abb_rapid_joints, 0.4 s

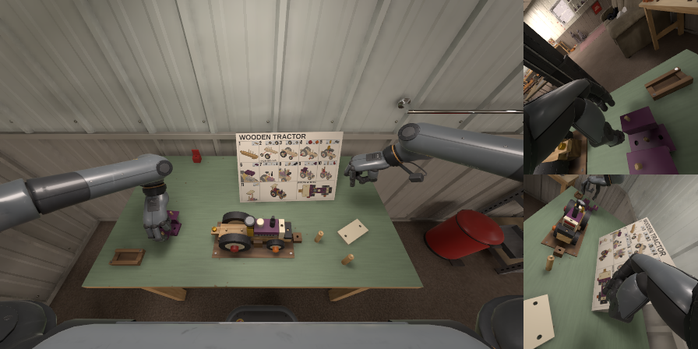R joints 61 90 -78 103 129 -46 -64, 522 -322 1013, 0 0 -100, 34 94 0, 0, tips 24 44 81, 23 47 124, 6 44 75, -13 40 67. L joints 47 75 -70 104 104 -93 -134, 396 343 926, -1 2 -100, 99 16 0, 52, tips 17 -12 124, 27 -81 125, 6 -81 125, -13 -40 67. Torso joints 777. Base. Head 0 50. Camera 127 0 1527, 64 0 -77, 0 -100 0
T_ROB_R: MoveAbsJ [61.3,89.6,-77.8,102.8,129.5,-45.9,-63.8], vmax, fine, tool0;
T_ROB_R: g_MoveTo 0.0;
T_ROB_R: Set_thumb [23.8,44.2,80.6];
T_ROB_R: Set_index [23.5,47.3,123.9];
T_ROB_R: Set_middle [5.6,43.7,75.0];
T_ROB_R: Set_ring [-13.1,40.3,66.9];
T_ROB_L: MoveAbsJ [46.6,74.7,-69.8,104.3,104.2,-93.3,-134.1], vmax, fine, tool0;
T_ROB_L: g_MoveTo 52.2;
T_ROB_L: Set_thumb [17.2,-12.2,123.9];
T_ROB_L: Set_index [26.6,-80.8,124.8];
T_ROB_L: Set_middle [5.6,-81.0,124.8];
T_ROB_L: Set_ring [-13.1,-40.5,67.2];
Set_torso [776.9];
Set_base [0.0,0.0,0.0];
Set_head [0.1,50.0];

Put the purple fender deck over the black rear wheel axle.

T_ROB_R: MoveAbsJ [61.4,89.7,-77.8,102.9,129.5,-45.9,-63.7], vmax, fine, tool0;
T_ROB_R: Set_thumb [23.6,43.7,80.0];
T_ROB_R: Set_index [23.5,46.6,123.6];
T_ROB_R: Set_middle [5.6,44.1,75.3];
T_ROB_R: Set_ring [-13.0,39.6,67.1];
T_ROB_L: MoveAbsJ [47.8,75.7,-73.7,104.9,97.8,-94.8,-145.2], vmax, fine, tool0;
T_ROB_L: g_MoveTo 52.8;
T_ROB_L: Set_thumb [17.0,-12.3,123.9];
T_ROB_L: Set_index [26.7,-79.9,125.0];
T_ROB_L: Set_middle [5.6,-80.8,124.8];
T_ROB_L: Set_ring [-13.1,-40.5,67.5];
Set_base [0.1,0.0,0.0];
Set_head [0.1,50.1];
